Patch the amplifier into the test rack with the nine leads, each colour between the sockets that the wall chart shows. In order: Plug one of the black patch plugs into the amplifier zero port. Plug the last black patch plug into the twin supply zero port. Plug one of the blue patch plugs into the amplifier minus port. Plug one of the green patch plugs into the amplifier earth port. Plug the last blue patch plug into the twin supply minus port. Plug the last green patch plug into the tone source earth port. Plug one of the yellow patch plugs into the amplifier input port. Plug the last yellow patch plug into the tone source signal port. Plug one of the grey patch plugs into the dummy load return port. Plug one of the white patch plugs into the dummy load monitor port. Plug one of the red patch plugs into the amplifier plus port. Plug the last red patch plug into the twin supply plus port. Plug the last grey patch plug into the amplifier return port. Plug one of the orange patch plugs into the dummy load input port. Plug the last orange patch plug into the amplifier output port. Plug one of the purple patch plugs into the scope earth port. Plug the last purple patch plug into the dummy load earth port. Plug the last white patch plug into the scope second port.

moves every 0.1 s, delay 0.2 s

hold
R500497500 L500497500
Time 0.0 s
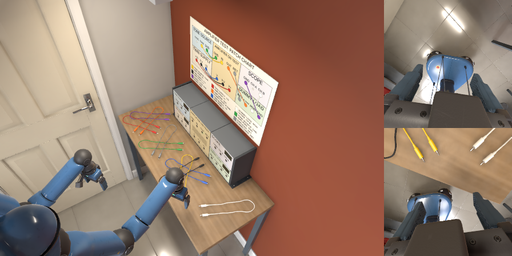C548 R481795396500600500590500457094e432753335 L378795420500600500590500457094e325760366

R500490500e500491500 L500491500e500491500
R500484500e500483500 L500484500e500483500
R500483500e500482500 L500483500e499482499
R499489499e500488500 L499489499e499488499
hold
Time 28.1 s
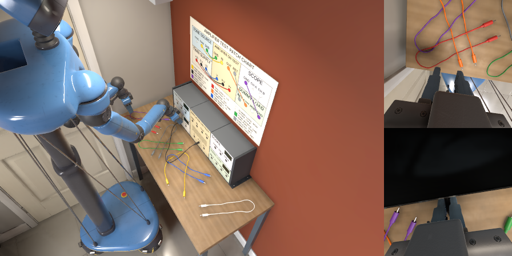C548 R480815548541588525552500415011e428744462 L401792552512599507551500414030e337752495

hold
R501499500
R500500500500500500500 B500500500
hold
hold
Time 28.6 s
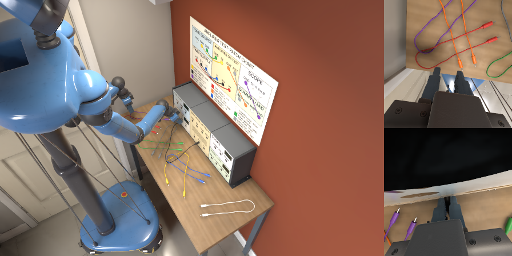C548 R480815548542587526552500415011e427745461 L401793553512599507551500414030e337752496

hold
hold
hold
hold
hold
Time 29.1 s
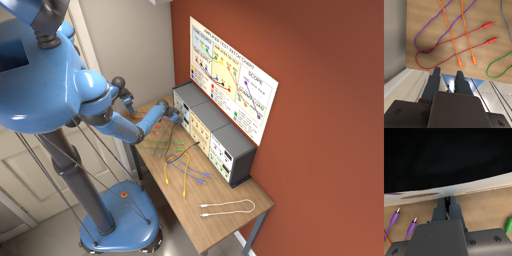C548 R480815548542587526552500415011e428745461 L401793553512599507551500414030e338752496

R500500500500500500512
hold
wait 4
R500499500500500500504
hold
hold
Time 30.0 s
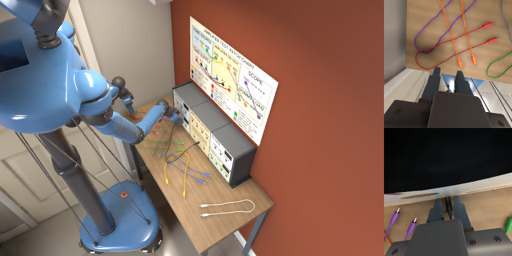C548 R480815548542587526552500415026e427745461 L401793553512599507551500414030e337752496

R497493498
R493482496
R492471488500502500500
R493463478500505499504
R500469467500508499500
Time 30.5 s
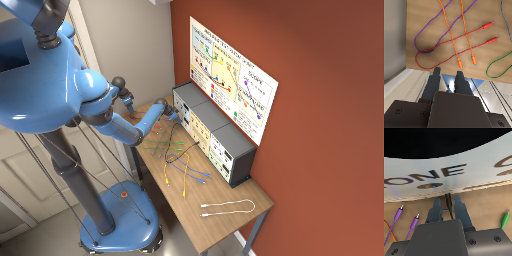C548 R478810547542587526552500415026e426746459 L401793553512599507551500414030e338752496

R511481456500512500500
R519491450500515500500
R521495449500516500500
R521496449499516500500
R521497449499516500500
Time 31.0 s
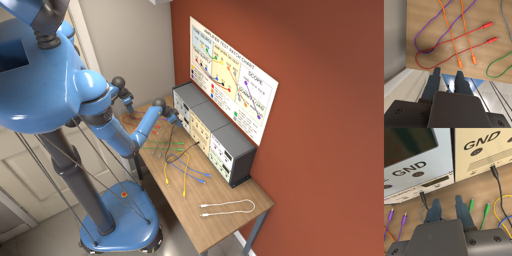C548 R482798525546587517534501406030e422752444 L401793553512599507551500414030e338752496

R520498449500516499500
R520499448500516499500
R519500448499516500500
R519501449499516500500
R520503450500516499500
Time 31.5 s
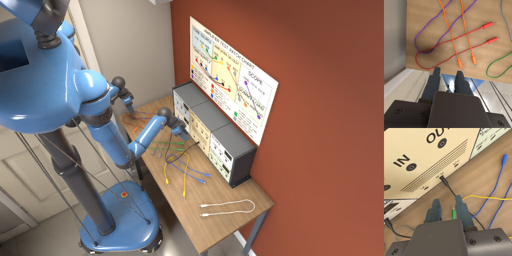C548 R493796497550587503504501400030e419755431 L401793553512599507551500414030e338752496

R519505450500516499500
R519506450499515500500
R519507450499515500500
R519508450499516499500
R518509450499516499500
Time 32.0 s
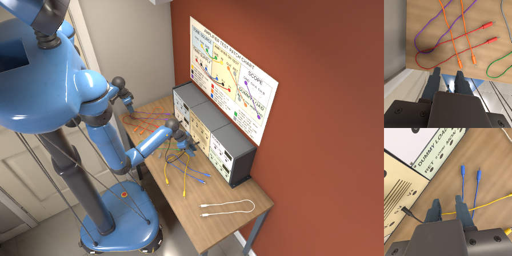C548 R503799469548587488475500403030e415756424 L401793553512599507551500414030e338752496

R517514454500514500500
R514521462500511500500
R510525475499508500500
R505525488
R501517497500501499500
